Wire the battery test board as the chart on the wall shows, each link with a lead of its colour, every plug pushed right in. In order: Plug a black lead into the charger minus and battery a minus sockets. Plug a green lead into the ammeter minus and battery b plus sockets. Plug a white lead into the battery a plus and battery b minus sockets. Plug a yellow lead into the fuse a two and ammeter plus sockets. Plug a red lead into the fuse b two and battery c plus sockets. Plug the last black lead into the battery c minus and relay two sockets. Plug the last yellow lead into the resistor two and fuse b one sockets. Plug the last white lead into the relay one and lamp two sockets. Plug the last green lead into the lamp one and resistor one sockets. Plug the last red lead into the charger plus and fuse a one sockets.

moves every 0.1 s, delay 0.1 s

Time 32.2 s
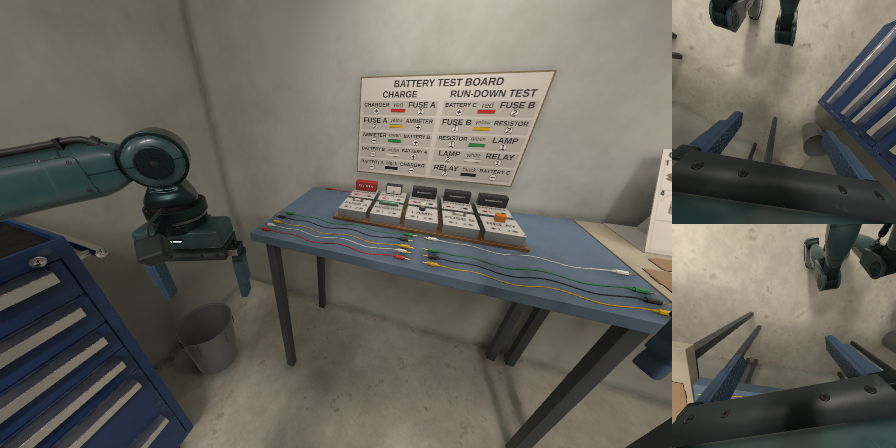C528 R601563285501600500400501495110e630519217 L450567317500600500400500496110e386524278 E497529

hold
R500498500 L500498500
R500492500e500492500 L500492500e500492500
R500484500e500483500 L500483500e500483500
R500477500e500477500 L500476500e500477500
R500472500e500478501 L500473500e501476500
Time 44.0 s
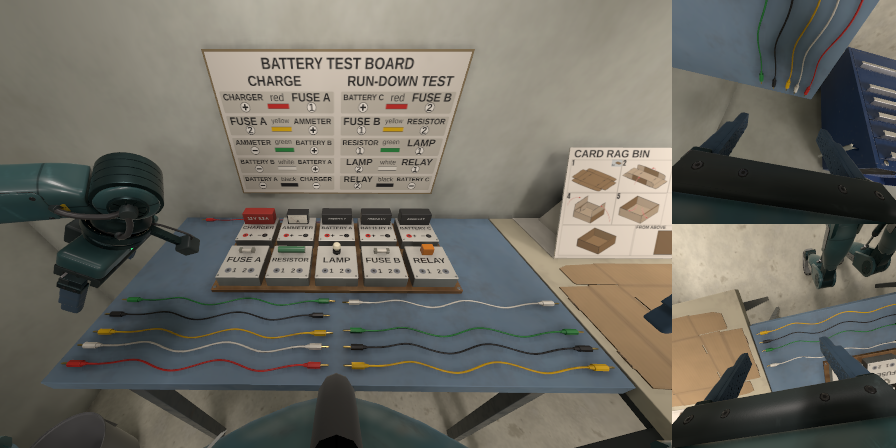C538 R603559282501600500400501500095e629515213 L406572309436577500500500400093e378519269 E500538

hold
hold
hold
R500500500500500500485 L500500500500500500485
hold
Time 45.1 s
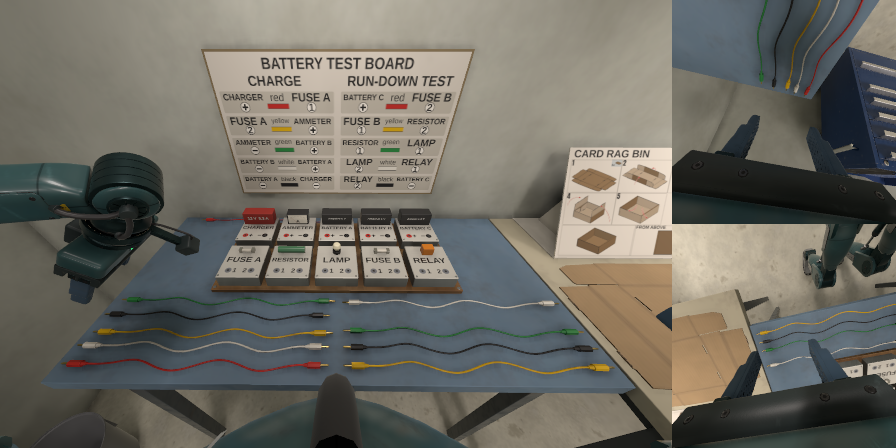C538 R603559282501600500400501500066e629515213 L406572309436577500500500400066e378519269 E500538

hold
hold
R500500500500500500486 L500500500500500500486
hold
hold
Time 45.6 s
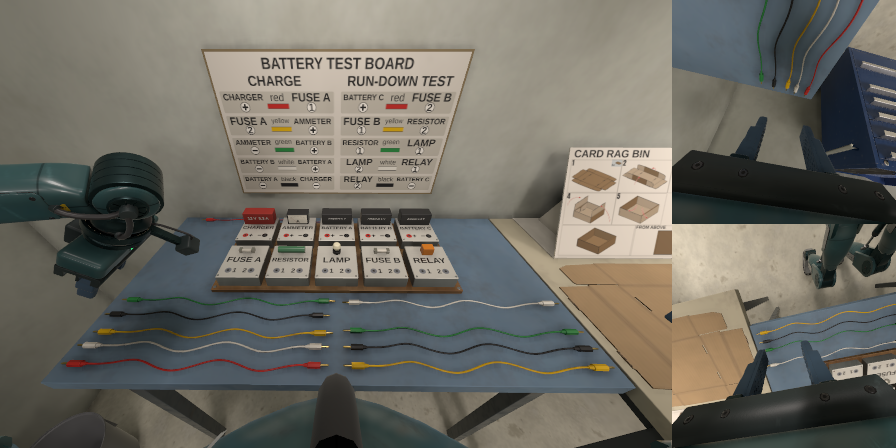C538 R603559282501600500400501500042e629515213 L406572309436577500500500400042e378519269 E500538

hold
Re502505503
Re506514505
Re509522508
Re509524509
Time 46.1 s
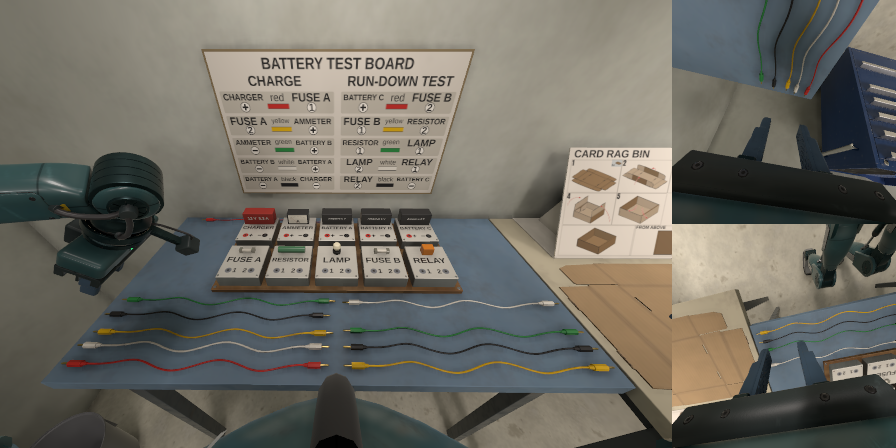C538 R603559282501600500400501500037e630518214 L406572309436577500500500400037e378519269 E500538

Re507521509
Re506519509
Re505517509
R499500500500500500487 L500500500500500500487
Re502508504
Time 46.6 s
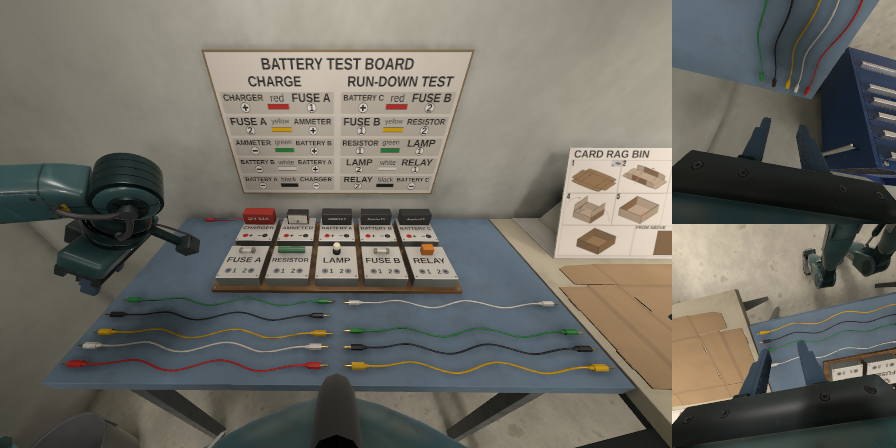C538 R603560282501600500400501500036e634529218 L406572309436577500500500400037e378519269 E500538

R497501500
R491502503500503499500
R481504506501506498500 L499501501
R470507510503508497500 L499503501
R463509513504510497500 L498504501
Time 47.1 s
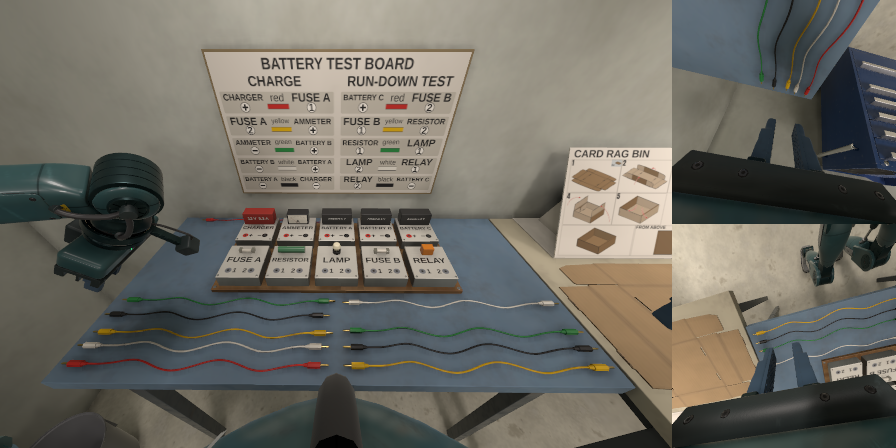C538 R598561283503600501400503505024e635532223 L406572309436577500500500400024e378519269 E500538

R461509513504511497500 L498503501
R462508512503511497500e496520562 L498503501e499501499
R459509513503512496500e489510565 L497503502e501500500
R454510515505514495500e481498569 L496504502e499503499
R450511516505515494500e473491572 L495505502e499504499
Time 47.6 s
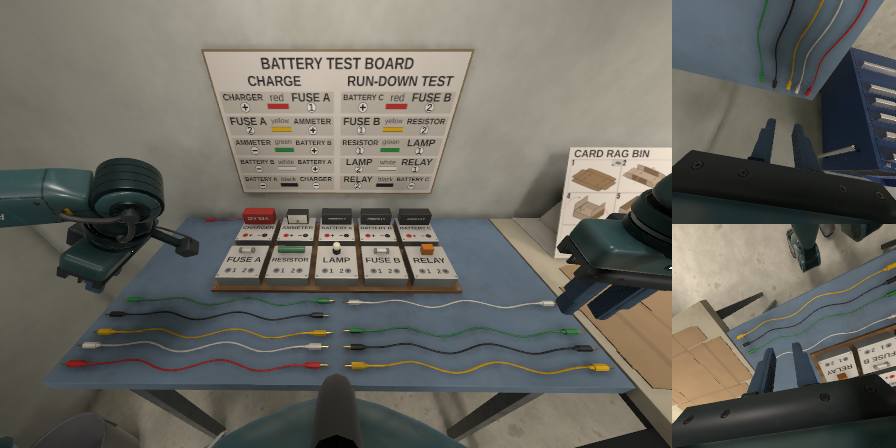C538 R577565290511599508404509526024e634540253 L405574310436577500500500400024e378519269 E500538

R450511516505515495500e465489569 L494505502
R450511516505515495500e458481563 L493505503
R449512515506516495500e453473556 L492505503
R449512515506516494500e447466549 L490505503
R451512515506516495500e443461538 L489505504
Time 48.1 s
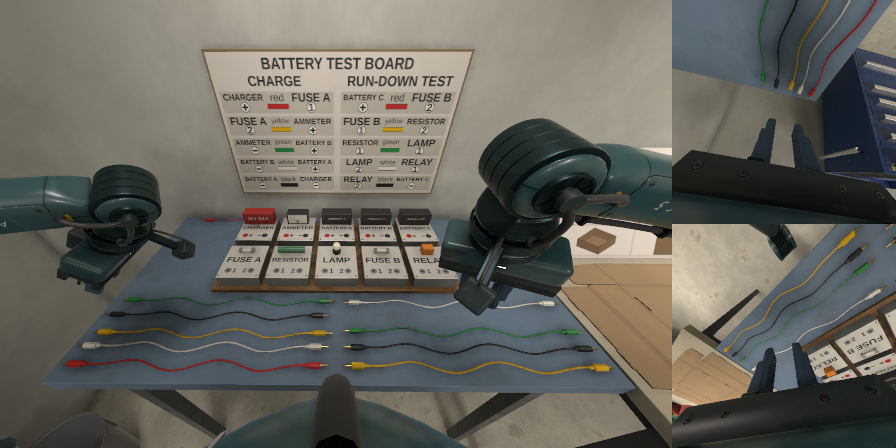C538 R552571299525596513416515552024e614532288 L401577311436577500500500400024e377521268 E500538

R451512516506517495500e439461531 L489506504500501500500
R451511516506517495500e434461523 L488506505
R452511515506516495500e432466516 L487506505
R453511514507516495500e433481513 L485507505
R454513513507517495500e436497512 L485509505
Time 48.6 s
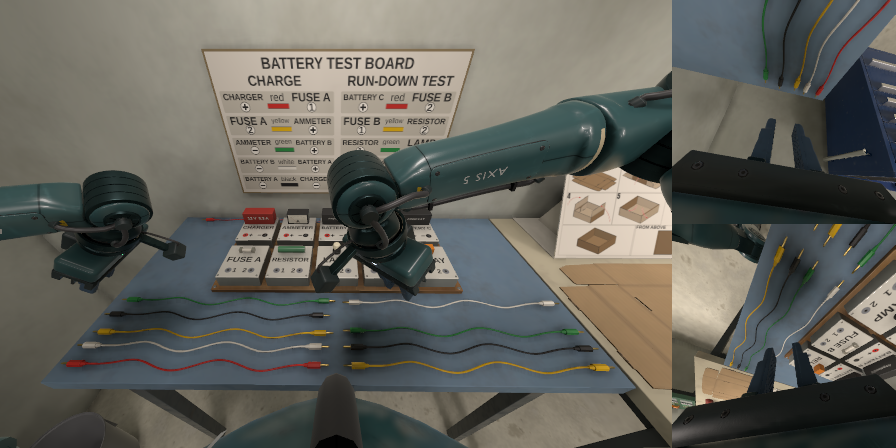C538 R527577307540591514437516576024e581512303 L395580314436577501499500400024e375524265 E500538

R457516512506517495500e440504508 L486512505
R461520511505517495500e442503502 L488515505
R466524509506516495500e447507499 L490519504
R470527508506516495500 L491524503
R474529507506516495500 L491526503
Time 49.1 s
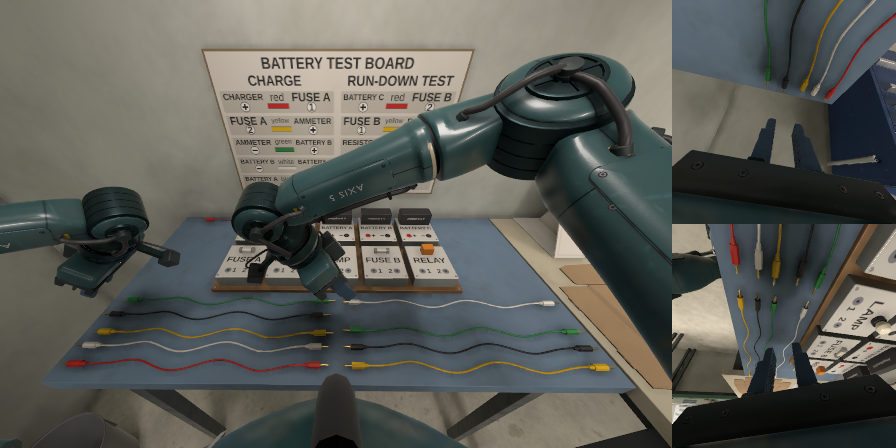C538 R506587313553584510465511593024e549512306 L388588316436577500499500400024e373527263 E500538

R477529506506516495500 L490526503
R479527505506515496500e468531498 L490525503e499511502
R482524504505514496500 L490523503e499512501
R486521503504512496500 L491520503e499511500
R489516502503508497500 L493515502e500509501
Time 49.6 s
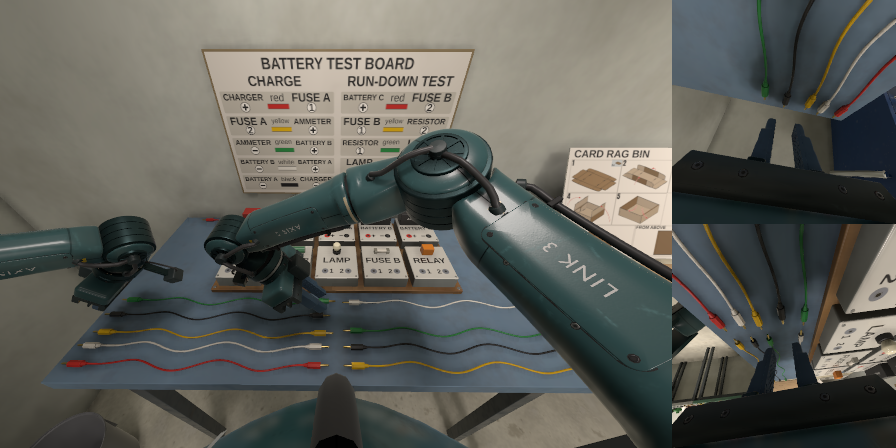C538 R495601316562578502494503600024e529527305 L383601318436577500499500400024e373532263 E500538

R493511501502505498500 L496510502e500507501
R496505501502503500500 L498505501e499504499
hold
R500500500500500500500
R500500500 L500499500
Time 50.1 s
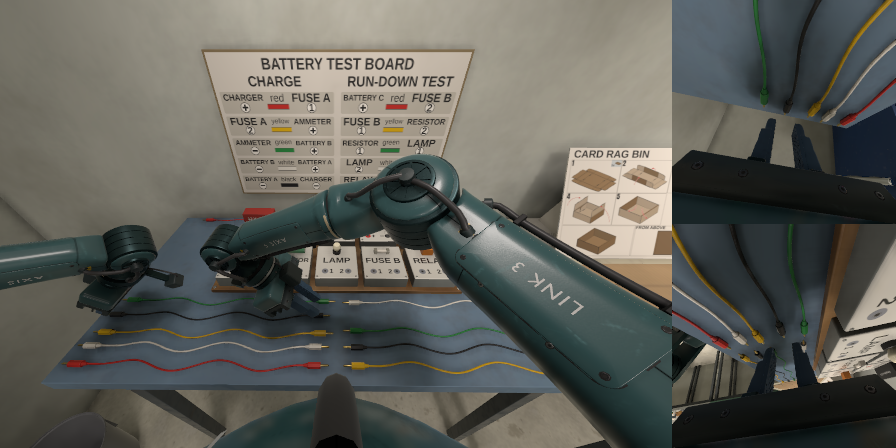C538 R493605317564577500501500600024e524533303 L381605319436577501499500400024e372536263 E500538

L500499500500500501500
L500500500
hold
R500502500 L499502500
R500505500 L499505500
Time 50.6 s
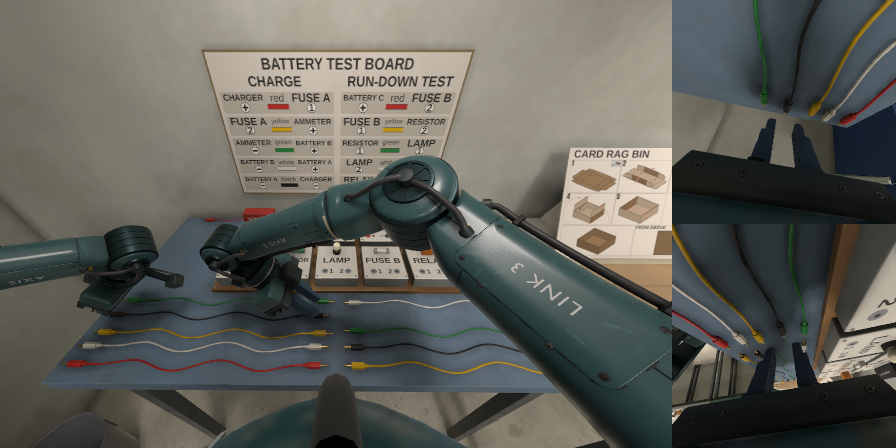C538 R492605317564577499501500600024e523533303 L381605319436576501499500400024e373536264 E500538

R500509501 L498510499
R500513501e500513501 L498514499
R500515500e502514501 L498516499
R500515500e501515501 L499515500
R500512500e500510500 L499511500
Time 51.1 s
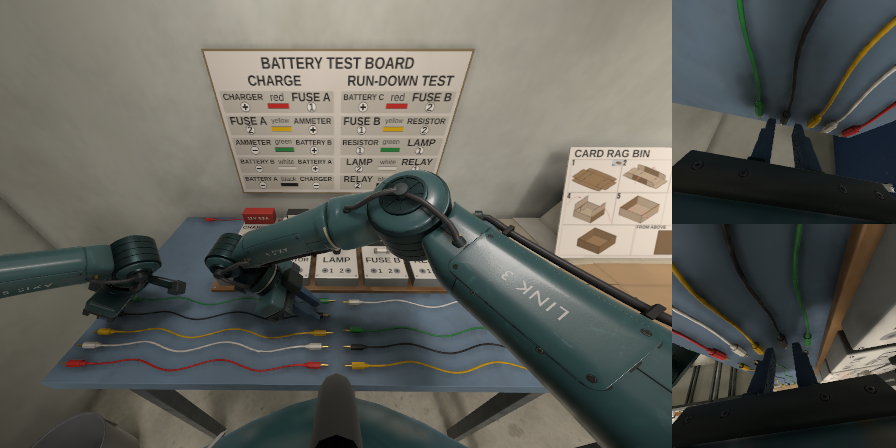C538 R493611317564577499501500600024e523537303 L380611318435576501499500400024e373537264 E500538

R500508500e500508500 L499508500e500506501
R500504500 L500505500e499507499
R500502500
hold
R500500500500500500476 L500501500500500500476
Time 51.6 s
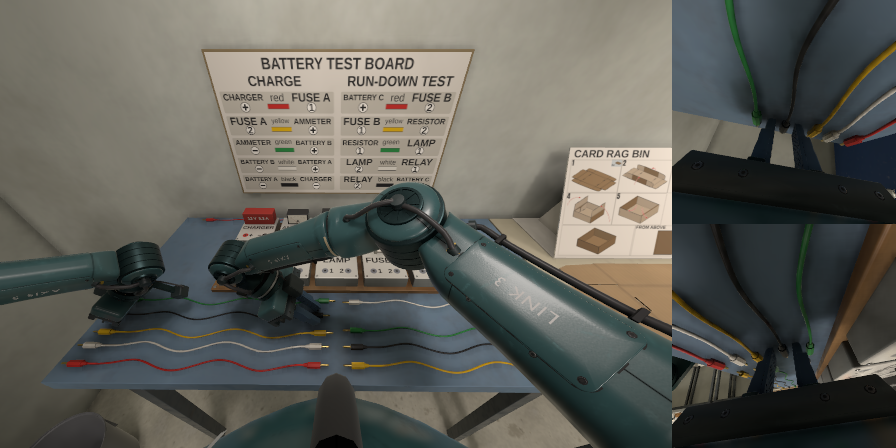C538 R493614317564577499501500600024e523541303 L380614319435576501499500400024e373539265 E500538

hold
hold
hold
hold
hold
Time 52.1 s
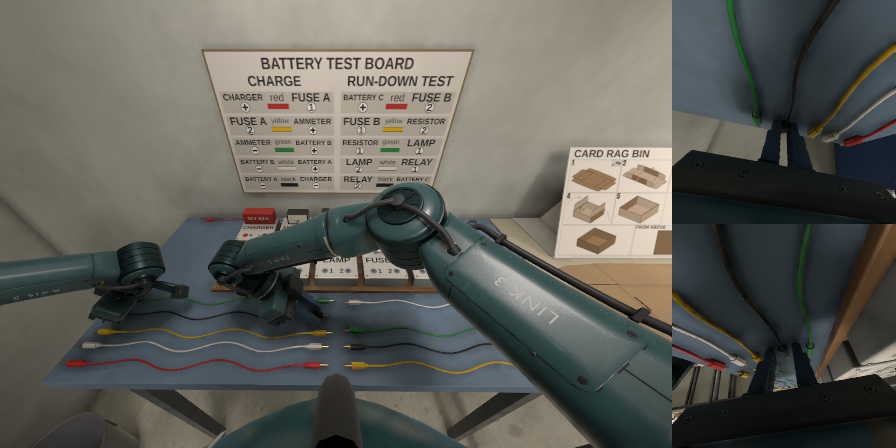C538 R492614317564577499501500600019e523541303 L380614319435576501499500400010e373539265 E500538

hold
hold
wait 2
R500497501 L500497500
R501492501501500501500 L500492500500500499500
R503483503502501504500 L503483503501499496500
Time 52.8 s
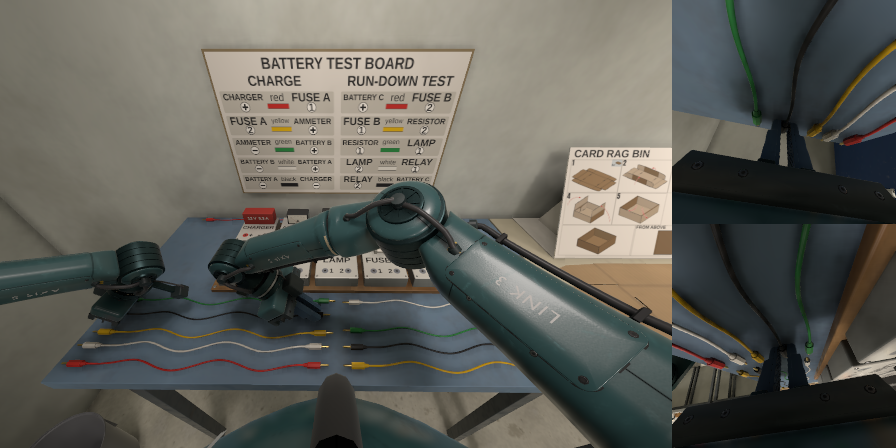C538 R493613317564577500501500600011e523541303 L380613318435576501499500400010e373539265 E500538

R505476505502502507500 L507476505502497493500
R507469509503504510500 L510469508504496490500
R509464512505506513500 L513463511505495486500
R510460513506507516500 L516460513506494484500
R511459514506507517500 L518460514506493483500
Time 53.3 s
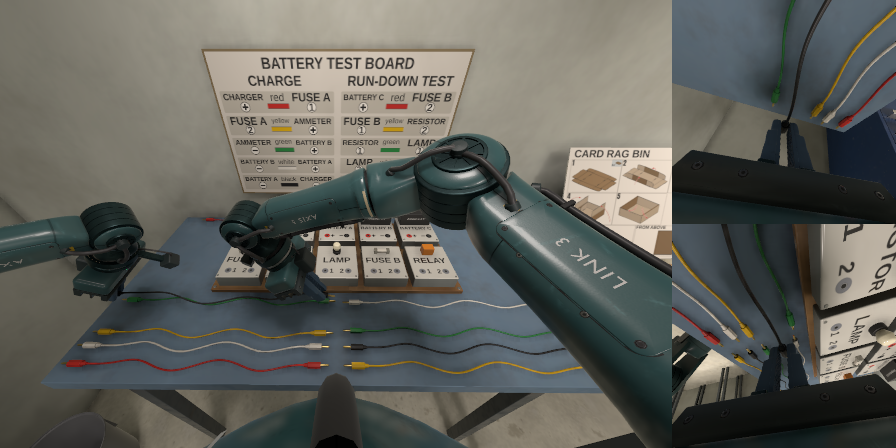C538 R496598321550587502508494599011e536529307 L385598322450587502506506400010e371536260 E500538

R510460515506507517500 L519462514506493483500
R509461515506506517500 L520462514506494482500
R509463516507506518500 L522464516506494482500
R510467518507507518500 L525467518506493483500
R513473522506507517500 L530474521506493483500e505489510
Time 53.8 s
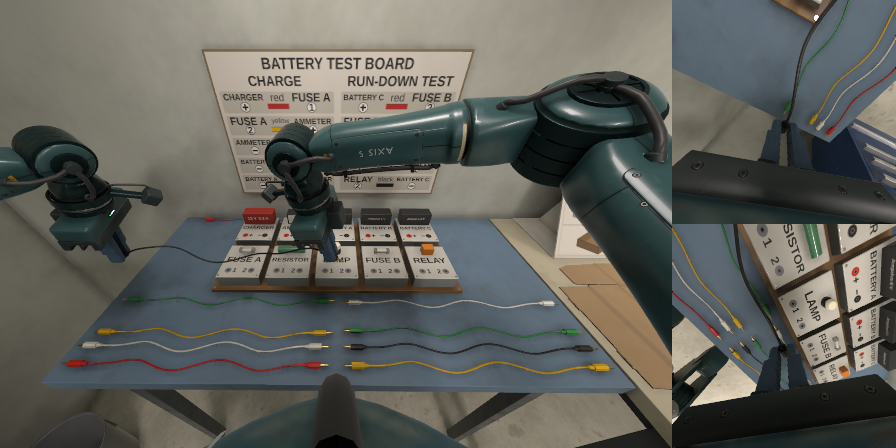C538 R501577329519598509523487596011e560515308 L396578330480598509521513403010e371532259 E500538

R516480526506507517500 L534480525506494482500
R519486529507506517500 L538487528506494482500
R520492530507506517500 L541493530507494483500
R520497532507507517500 L543498531507494483500
R520501532506507517500 L544501531507494482500
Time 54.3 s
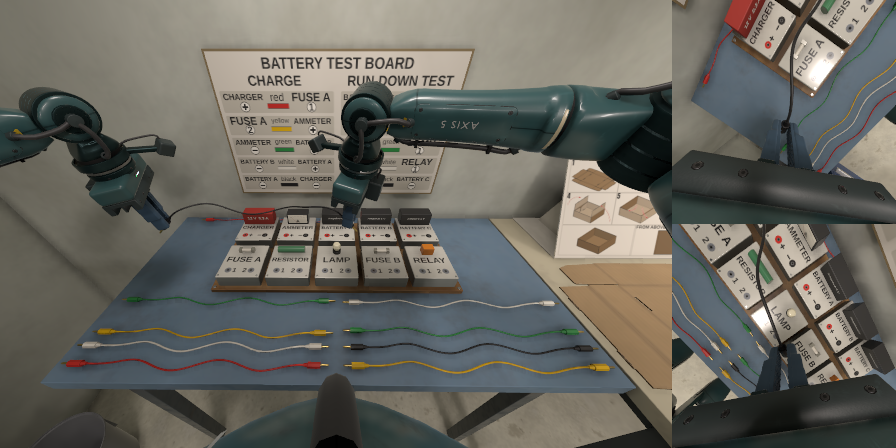C538 R510569343490597520538485591011e582515304 L416569344510598519536514408010e375528267 E500538

R519505532506506517500 L545506532507493482500
R517510532507506518500 L545510531507493482500e509504517
R512516530507507518500 L541516529507494482500
R507521528507507517500 L535521527507494482500
R499526525507506516500 L528527524506494483500
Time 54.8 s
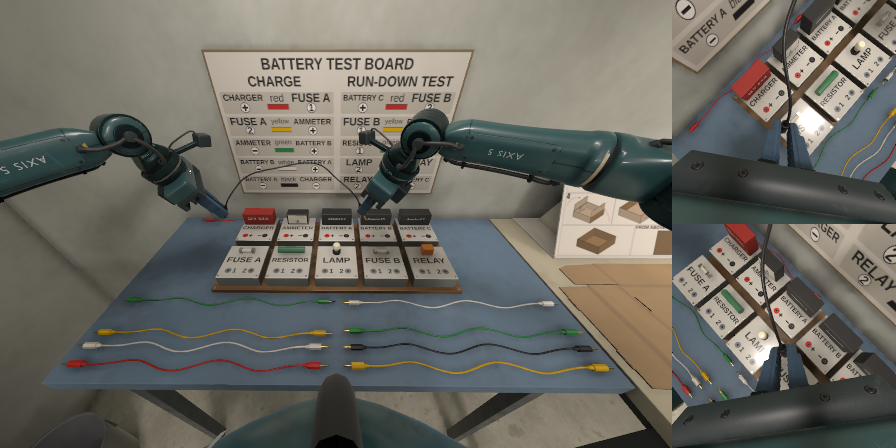C538 R517574359463587533553490584011e598527300 L439575360537587532551510415010e380531276 E500538

R493529522506506515500 L522529521506494484500
R490529518506506514500 L517530518506495486500
R489528515505505513500e500521502 L513530515505496487500
R489526513504504511500 L511527513504496489500
R491521511504503509500 L508522511504496491500
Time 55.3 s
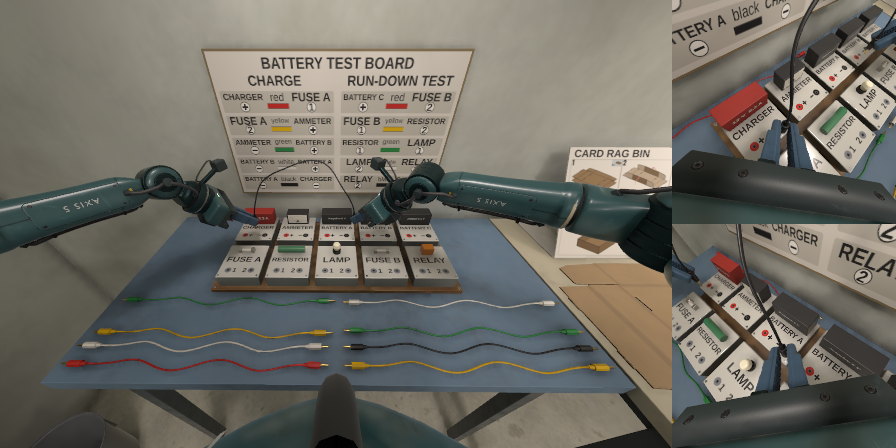C538 R513588370446571546563497578011e602540299 L449589370555571544561503420010e382540280 E500538

R494514507503502506500 L506514507503498494500
R496509504502501504500 L504509504502499496500
R498504502 L502504502
hold
R500500500
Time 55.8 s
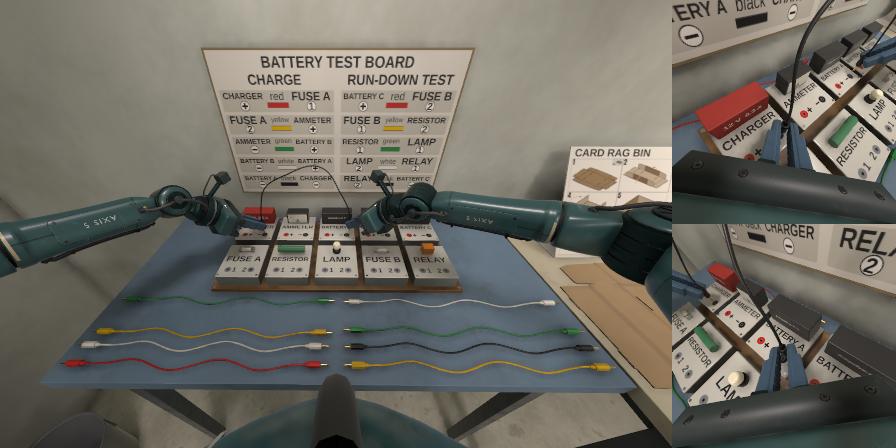C538 R511593373442564550565500576011e600546300 L451594373559564549563500422010e383546281 E500538

hold
hold
hold
hold
R498500499500500501500
R496501498 L499500500500500499500
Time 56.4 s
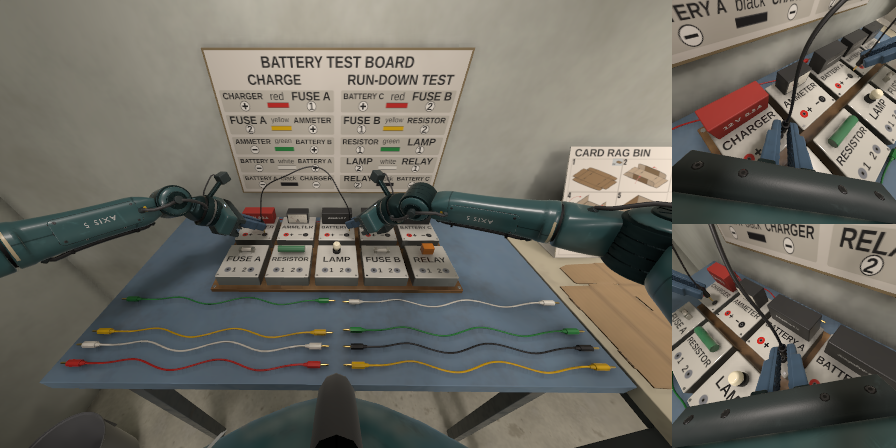C538 R511594373442564550565500576011e600546300 L451594373559564548563500422010e383546281 E500538

R495502497500500501500
R496503497501500501500 L498500501500500499500
R498505498 L499502501
R500507499 L500506500
R500510500 L501510500
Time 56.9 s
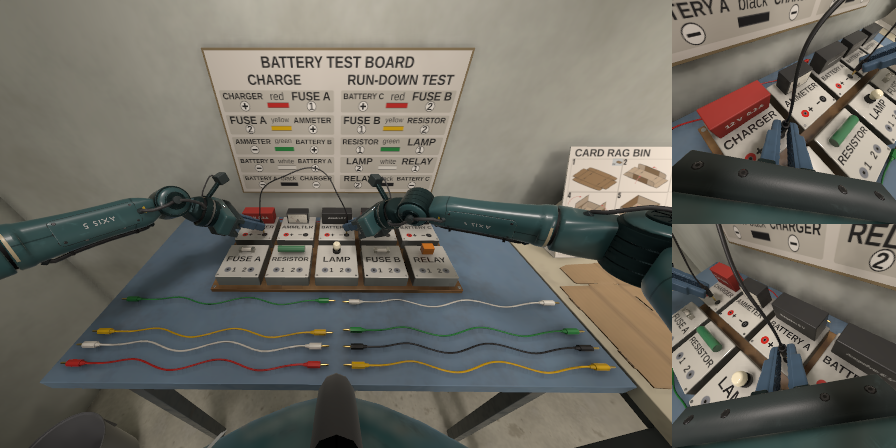C538 R509595372441563550565500576010e600547300 L451595374560564548563500422010e383547281 E500538

R500513500 L500513499e502503502
R500515500 L500515499e502503502
R500517499 L500518499499500500500
R500519499499500500500 L500519499
R499522499 L500522499
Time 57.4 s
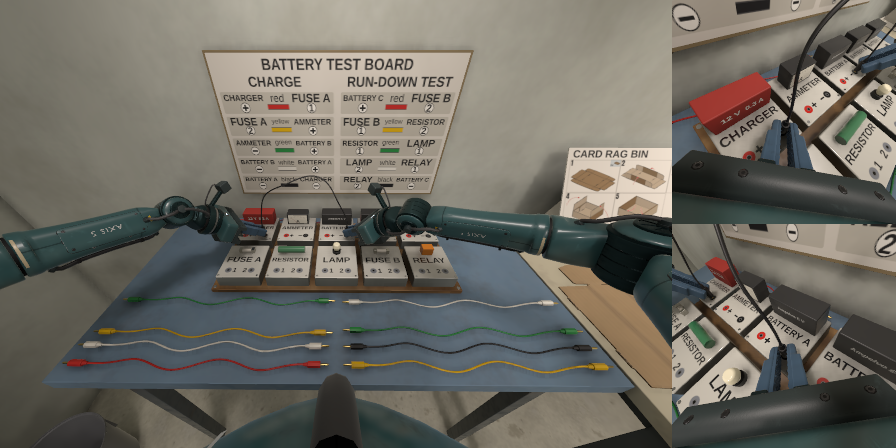C538 R509600372440561552565499576010e599551300 L451600374561562550563500423010e383549282 E500538

R500519499 L500519499
R500517499 L500517499
R500510499 L500510499
R500503499 L500503499
R500501499 L500501499
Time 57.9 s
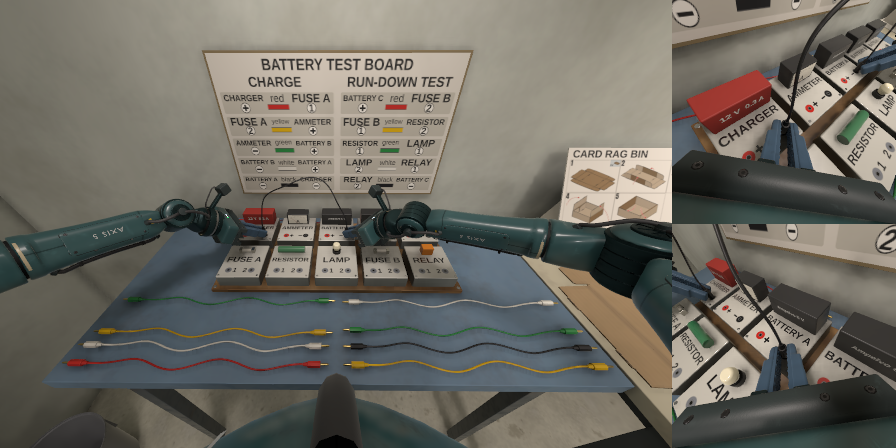C538 R509601372439560552565500576011e600552300 L451600374561562550563500423011e383550281 E500538

hold
hold
R500501500499500500514 L500501499499500500514
hold
R500499500
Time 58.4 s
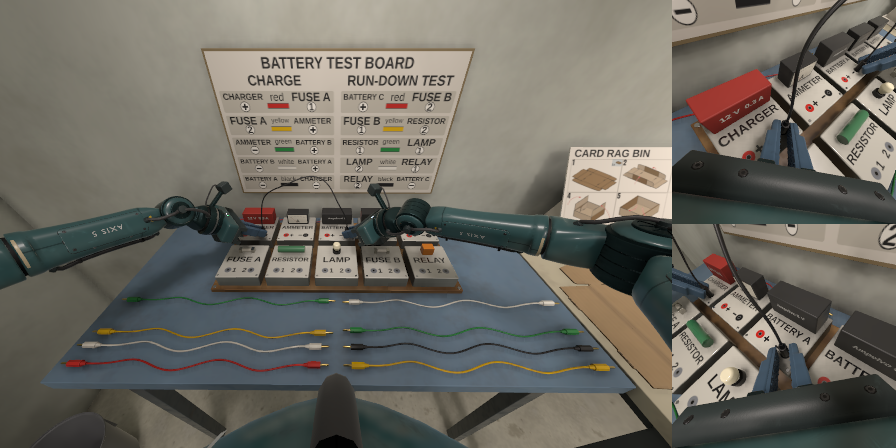C538 R509601372440563550565501576020e599551299 L451601374560563548563499423016e383549281 E500538

L500499500
hold
hold
R501499500 L500499500
R502497499 L498497499
R504494497 L496494497
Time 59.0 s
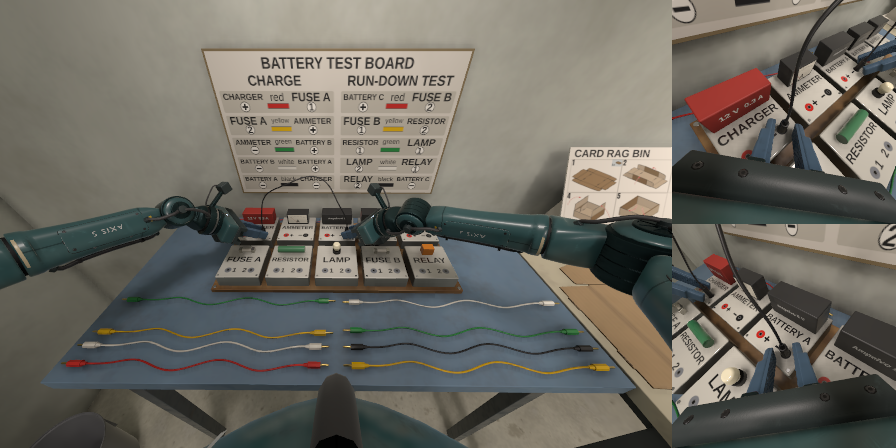C538 R509601372440563550565501576025e600551299 L451600373560564548563499423024e383549281 E500538

R506491494500500499500 L493491495
R507486492500499498500 L490486493500501502500
R508482491499498496500 L485482491499502505500
R507479491498496492500e504479499 L482479490497503508500
R505477491498494488500e500473502 L480478489496504511500
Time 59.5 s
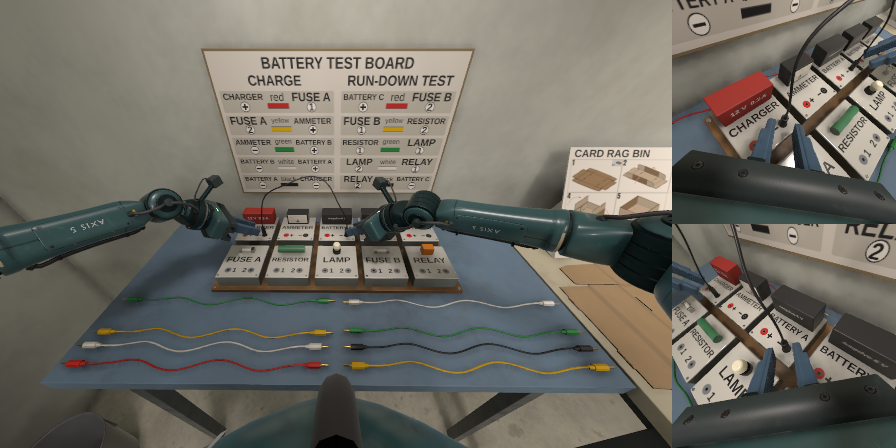C538 R512595368442565549564499577025e603547297 L446594370559566547562501422024e380546278 E500538

R503476489497492486500 L477477488495505513500
R501480487497492484500 L474480487495505515500
R497483485497492484500 L473484485494505515500
R494490482496492483500 L472490482494505515500
R492495481496491483500 L469495480494506516500
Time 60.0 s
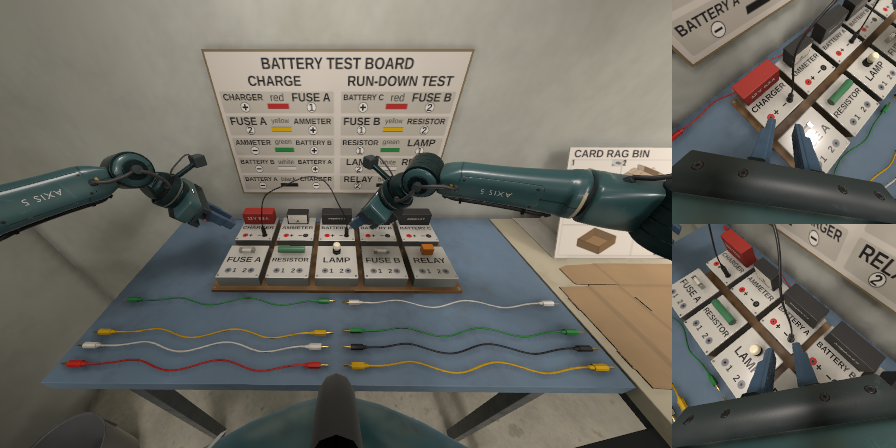C538 R514584362455580539552488585025e600534299 L434584364545582537554508416024e378538274 E500538

R491498480497491483500 L468499479494506516500
R490500479497492484500 L468501479494506516500e496490491
R489501478497492484500 L469501478495506515500
R489500478496492483500 L470499478495506515500
R488499479496492483500 L470500478494505516500
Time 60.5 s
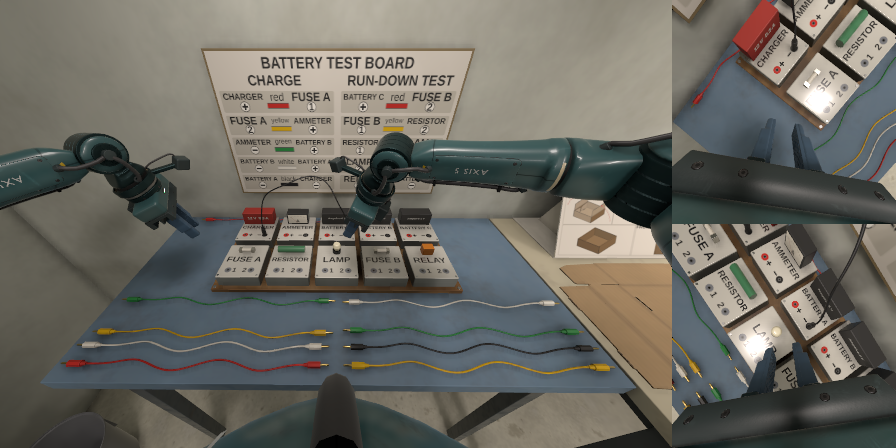C538 R509583351476593529533480592025e589526304 L417583352522594524542513410024e375533269 E500538

R487500479497492484500 L471500478494505516500
R487501478497491484500 L471500479494506516500
R487501478497491483500 L471500479494506516500
R486500479497492484500 L472500479495505515500
R486501479496492484500 L473501478494505515500
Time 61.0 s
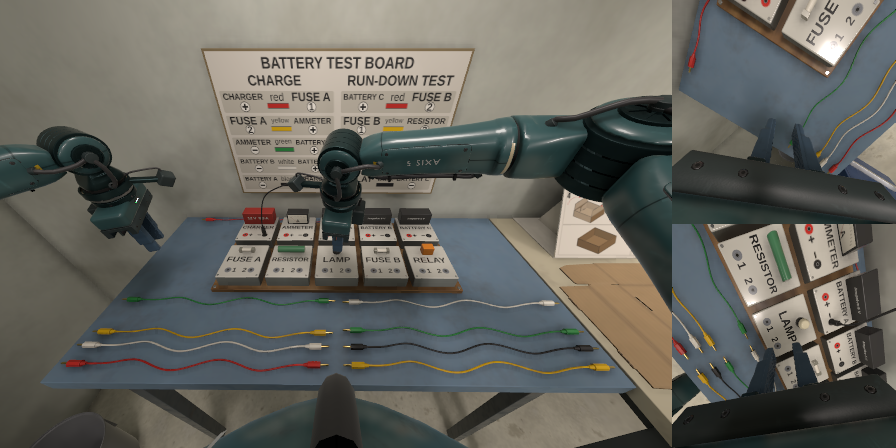C538 R503583340502598522512478597025e573519308 L402583341496599513529514405024e373532264 E500538

R487502480496492484500e461493501 L475502480494506515500
R489507482497491483500e461494499 L477506483494506516500
R491512485497491483500 L481512486495506516500
R494519489497492484500 L486518489495506516500
R497524493497492484500 L489523493494505515500
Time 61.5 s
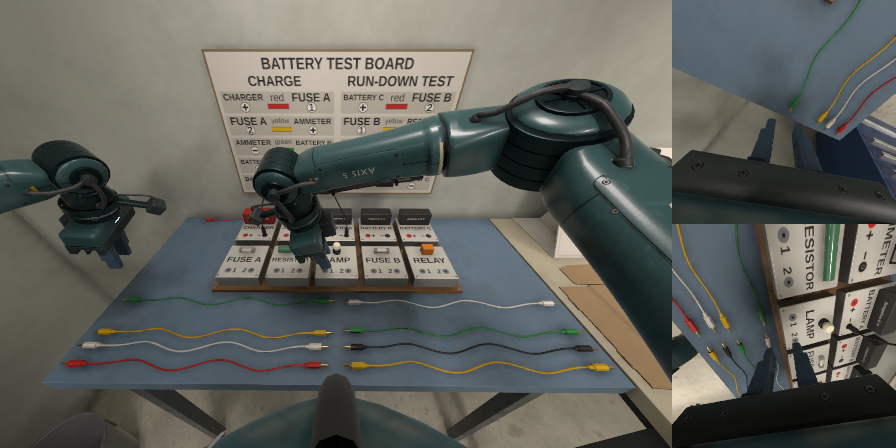C538 R497586330529594518491484598025e552517308 L389586331469595506515511402024e372533261 E500538

R498527495497492484500 L492527495494505515500
R498528496497492484500 L493528496495506516500
R498527496497492485500 L494526496495506515500
R498524496497492486500 L496523496496505513500
R498518497498494489500 L497519497497504510500e506500512
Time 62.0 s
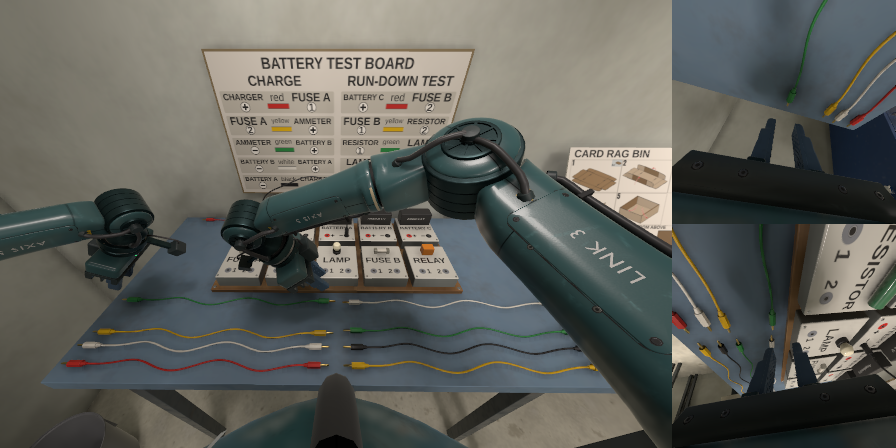C538 R496599328552583519474495596025e535526307 L384599328444583501503503400024e374536266 E500538

R499512498499496493500 L498513498498503506500e504500508
R500507499500498496500 L499506500498501503500
hold
hold
hold
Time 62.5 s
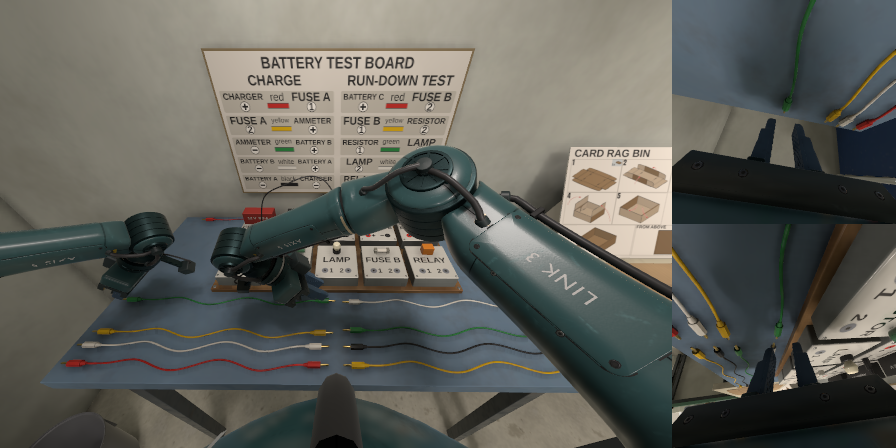C538 R495605327561576521467500594025e528531305 L383605327436576500499499400024e376537271 E500538

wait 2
R500503500 L500503500
R500507500 L500507500501500501500
R501512499 L501512500
R502514499500499500500 L502514501
R501514500 L501514501
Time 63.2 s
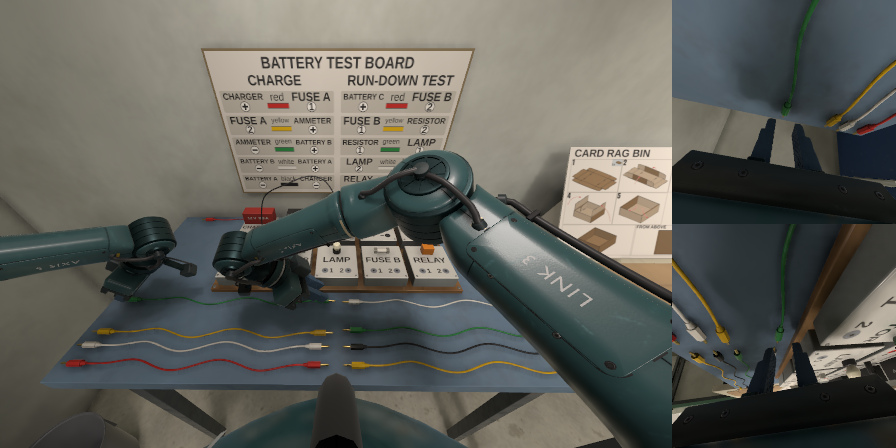C538 R495608327561577521467500595025e528533305 L383608327435576501499500400024e376538271 E500538

R500513500 L500513500
R500510500 L500510500
R500506500e502507501 L500507500
R500503500e503505501
Re501504501
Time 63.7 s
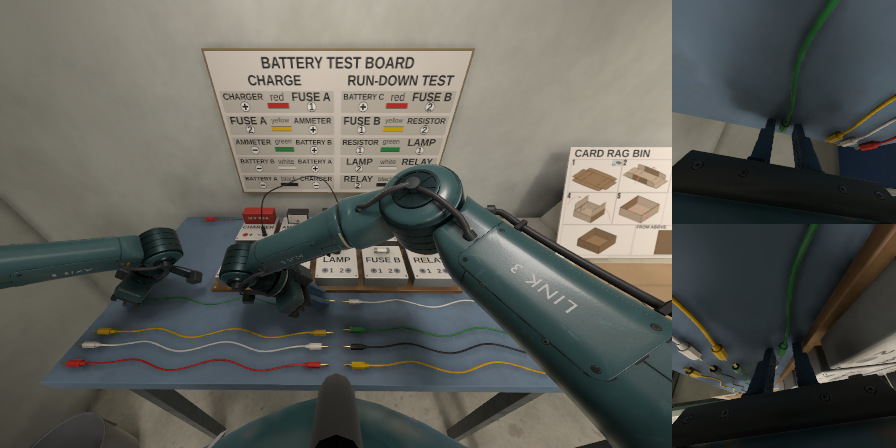C538 R496614327561576521466500594025e527537305 L384614328435576501499500400024e377540273 E500538

hold
R501500501500500500476 L500500500500500500476
hold
hold
hold
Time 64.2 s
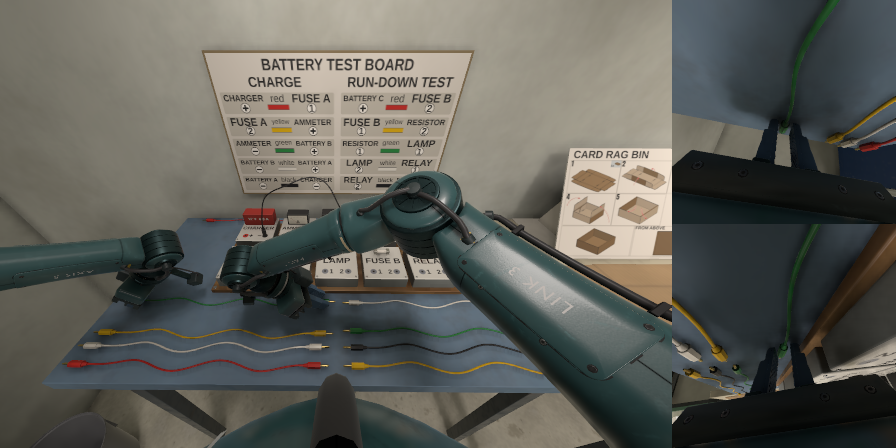C538 R496614327561577522466500594016e528538305 L384615328435576501499500400013e377540274 E500538

R500500499
hold
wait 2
R500497500 L501496500
R501492501500501501500 L502492501501499499500
R504483502501502504500 L504484502502498496500
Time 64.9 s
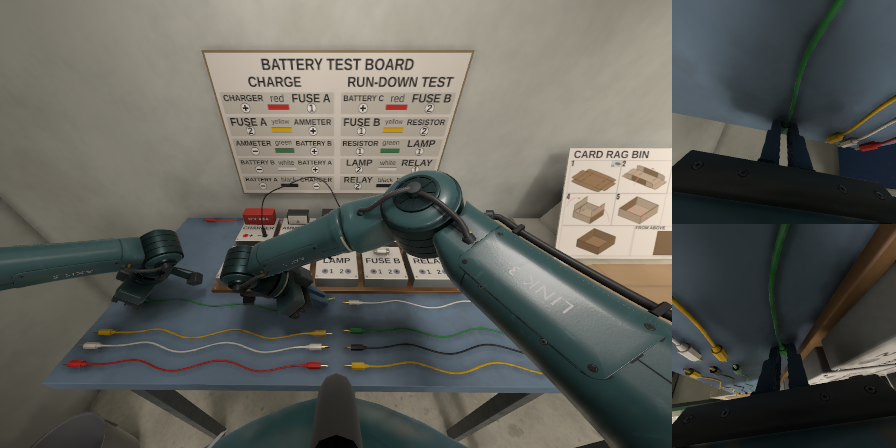C538 R496614327561577522466500594011e528538305 L384614327435576501499500400011e377540273 E500538

R507476504501503507500 L508476504502498493500
R510469507502506510500 L513469507504496490500
R513465509502508513500 L518465509505494488500
R515462511503509516500 L521463509506494486500
R515463511503509517500 L523463509506494485500
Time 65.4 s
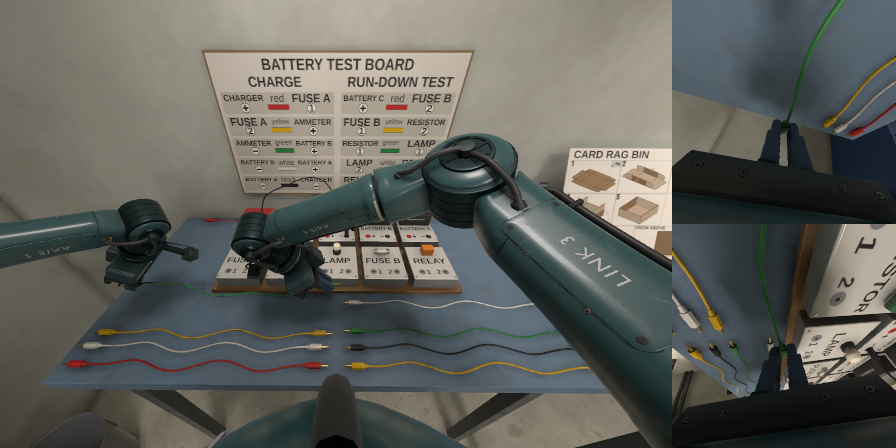C538 R500601329550584519475493596011e541527309 L389601330447585502506506400011e376536270 E500538

R514463510503509517500 L524463510507493484500
R513463511503509517500 L526463511507493483500
R513464512503509517500 L528465511506493484500
R513466512503509517500 L530467512506493484500
R516472514503509517500 L535472515507494484500
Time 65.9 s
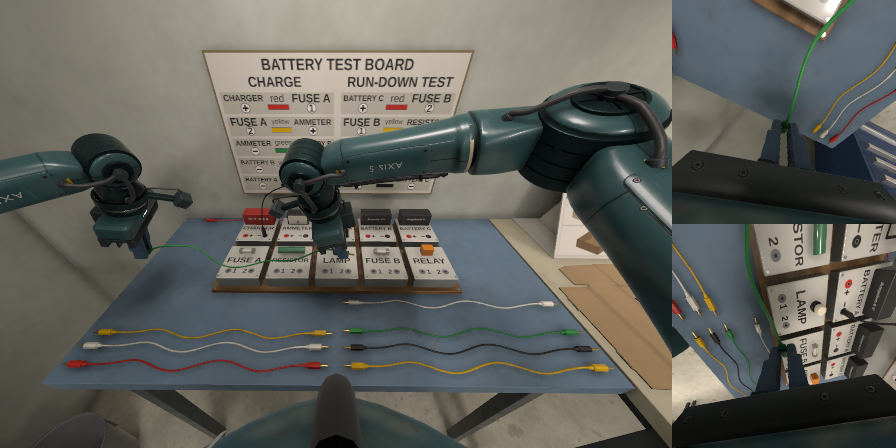C538 R507581335524595519495482598011e565516308 L403581335473596508520514403011e375531268 E500538

R519478516503509517500 L539479517507494484500
R523485519503509517500 L545486519506493484500e508493512
R525490521503509517500e543507486 L549491520506493483500e510494515
R526494522503509517500 L551494521507494484500e511496516
R525496522504509517500 L552497521507494484500
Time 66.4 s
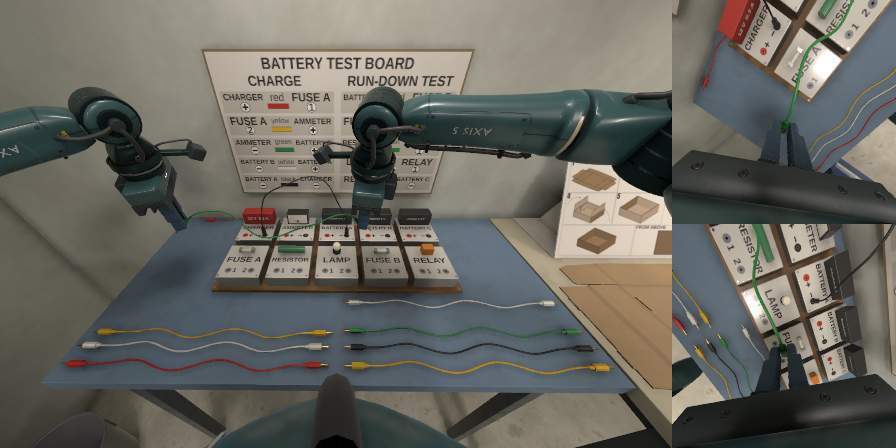C538 R517570343497597522517478596011e587516302 L424570344500598518536516408010e379527274 E500538

R524501521504509517500 L553501522507494483500
R523505522504509518500 L555504522507493483500
R522508521503509518500 L555507522507493483500
R520510521503509517500 L554510521508494484500
R514515521504509516500 L548515521507494484500
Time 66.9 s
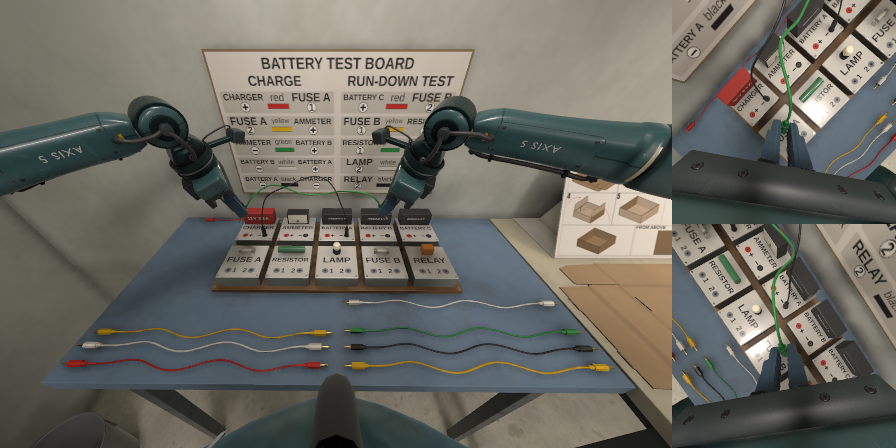C538 R529570354470590531539482590011e606525294 L453571355526592531552514416010e386529284 E500538

R507520521504509516500 L542520520507494484500
R498525520503508516500 L533525520507494485500e507517509
R491527518503508515500 L525528518507494486500e506517507
R487528516503507513500 L519528517506495487500
R486528514503506512500 L515528515505496489500
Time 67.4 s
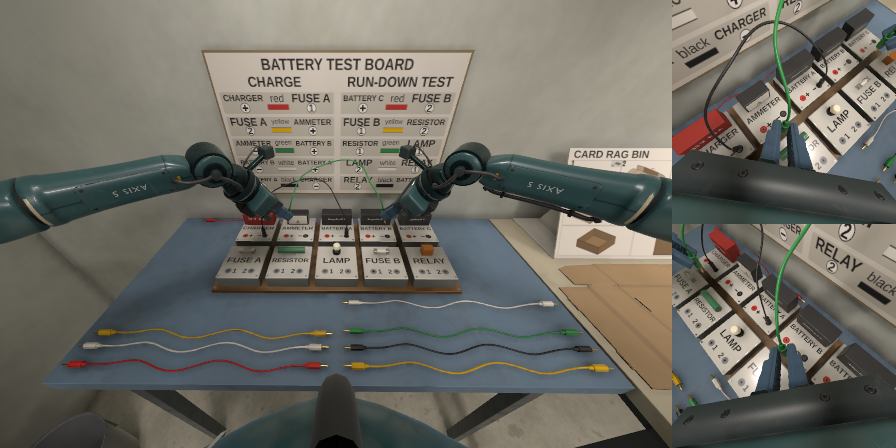C538 R531581365451577542556491582011e612537291 L474581366545577545564507423010e392538291 E500538

R487524513502505511500 L512524513504496490500
R489520510502505509500 L510521510504497492500
R493513507502504506500e496507503 L507514508503498494500
R495509504501502504500 L504509505
L502504502501499499500
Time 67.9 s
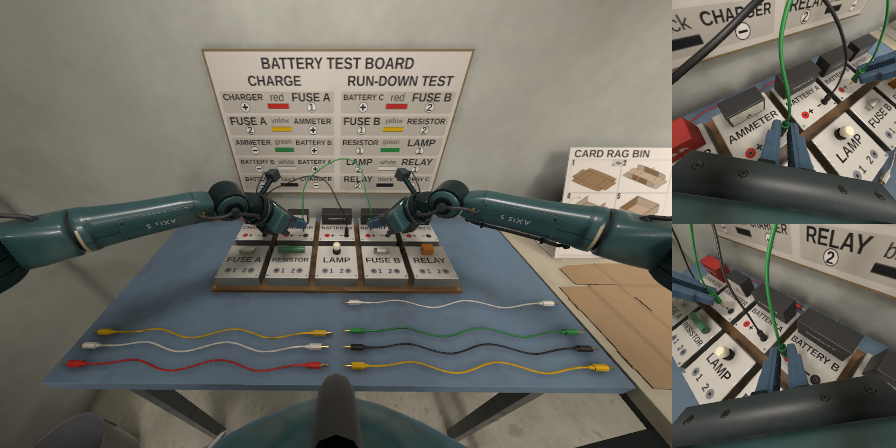C538 R525593371443565549565499576011e609546293 L480593372554565553569501428010e394547293 E500538

R499502501
hold
L499500500
hold
R501503499500500501500 L499501501499500499500
